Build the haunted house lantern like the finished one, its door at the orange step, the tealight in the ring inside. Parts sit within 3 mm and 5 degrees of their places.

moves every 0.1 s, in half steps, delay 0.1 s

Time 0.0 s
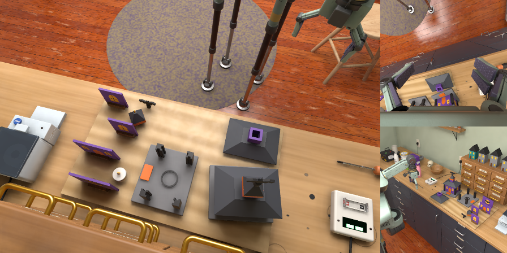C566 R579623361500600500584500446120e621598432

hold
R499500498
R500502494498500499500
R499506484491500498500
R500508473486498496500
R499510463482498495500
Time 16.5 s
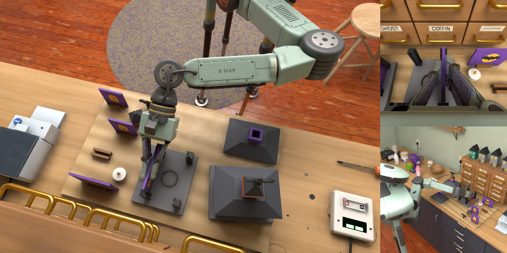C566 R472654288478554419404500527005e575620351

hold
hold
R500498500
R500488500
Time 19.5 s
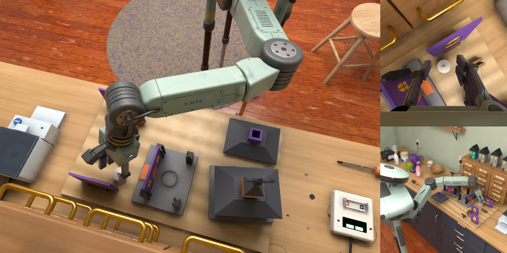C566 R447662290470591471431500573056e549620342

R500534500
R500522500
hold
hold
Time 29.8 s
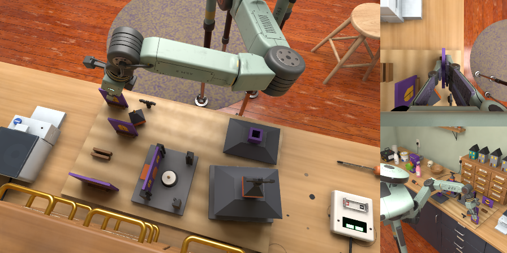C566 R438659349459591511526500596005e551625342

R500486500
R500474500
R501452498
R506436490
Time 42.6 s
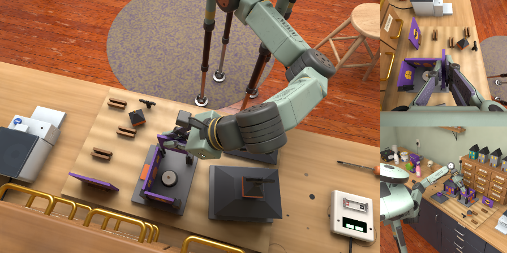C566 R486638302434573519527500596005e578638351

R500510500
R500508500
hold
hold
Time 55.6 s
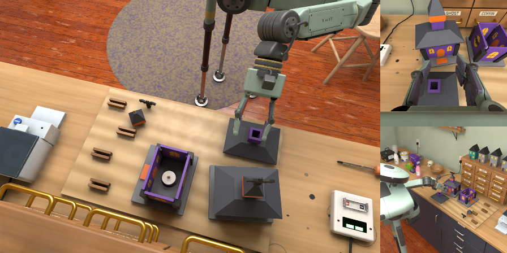C566 R537644312481563425403500525056e621630406

R522540515
R507524504
hold
R500502500
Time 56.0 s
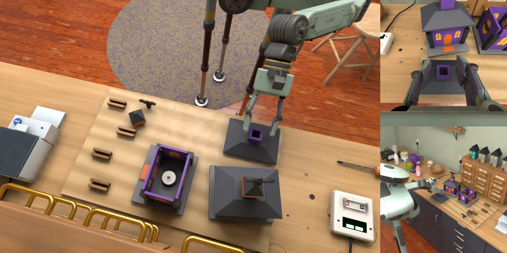C566 R544651317481565427403500525056e624637415

hold
R500502500
R500510500
R500522500502498500500
R500530500
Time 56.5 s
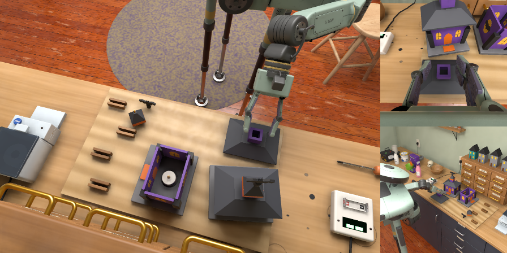C566 R544652317481565427403500525056e624637415

R500532500
R500526500
R500516500
R500508500
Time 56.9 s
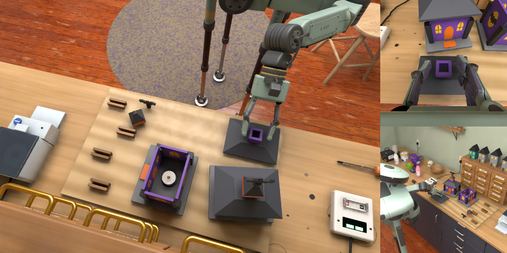C566 R544659317482566427403500524056e623641416

hold
hold
R500500500500500500460
R500500500500500500460
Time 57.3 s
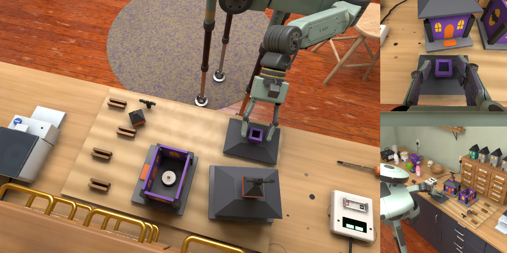C566 R544659317482566427403500524056e623642416

R500500500500500500460
R500500500500500500460
R500500500500500500460
R500500500500500500490
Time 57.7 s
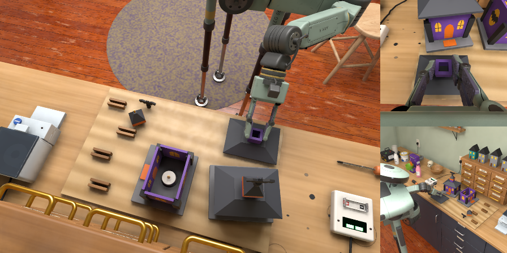C566 R544659317482566427403500524036e623642416

R500500500500500500490
R500500500500500500490
R500498500
R500488500
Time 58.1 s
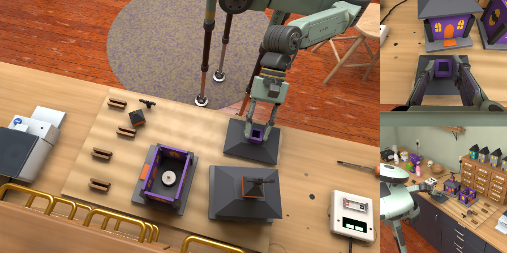C566 R544659317482566427403500524035e623642416

R500472500500502500500
R496452501498510500500
R488438503498520500500
R480436503500530500500
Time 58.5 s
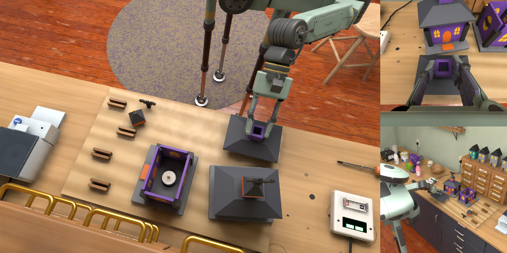C566 R543652317478566428404500529035e624639416

R472440503500536500500
R464448503498536500500
R457456503498536500500
R452462500500536500500
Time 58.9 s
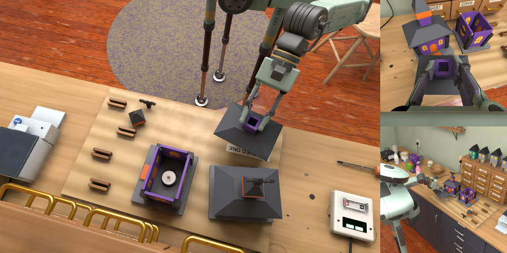C566 R536640318461566436415500552035e623636413

R446468497500538500500
R443474494498538500500
R444478490498536500500
R443482486500536500500
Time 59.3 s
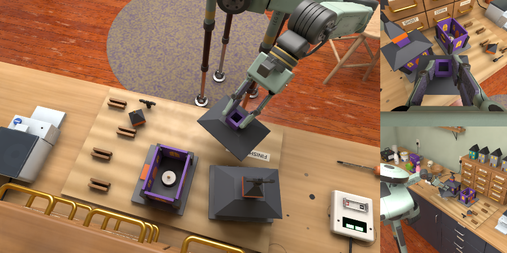C566 R525634317445566449433500574035e620635402

R443486480500536500500
R444490475500538500500
R447492470500536500500
R450494467499536502500
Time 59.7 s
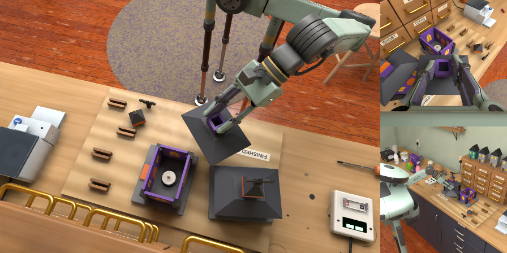C566 R513631312433566467456500590035e613636386

R450496465499536502500
R451496463498536500500
R453496461500536500500
R455496462500536500500
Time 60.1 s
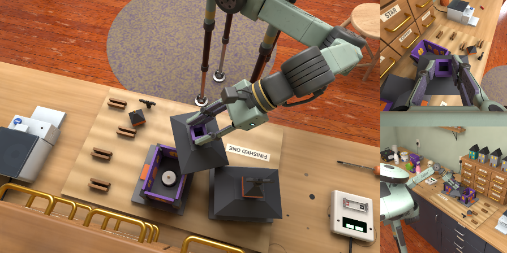C566 R502630305426566486482500598035e602637371

R455498460500536500500
R457498460498534500500
R456500458498536500500
R457502453498532500500
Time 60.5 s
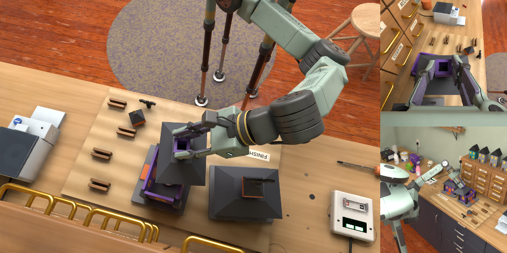C566 R492629295425565510513500599035e582634354

R455504452500528500500
R466508463500516498500
R478514479498506499500
R493510489498500500500
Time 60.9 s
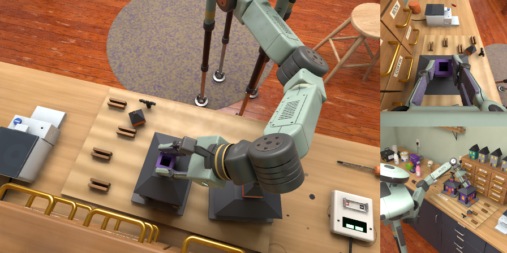C566 R484631287428566520527500596035e568630346

hold
hold
hold
R500502500
R500506500
